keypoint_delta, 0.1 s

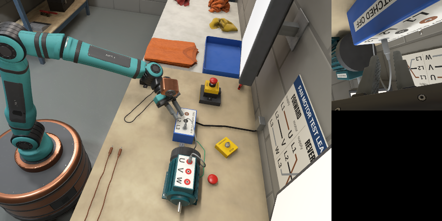R 103 731 639, 57 45 -69, 78 -3 63, 22. Camera 837, 5 74 67, 100 -6 0

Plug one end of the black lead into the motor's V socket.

R489472535480531511485524504
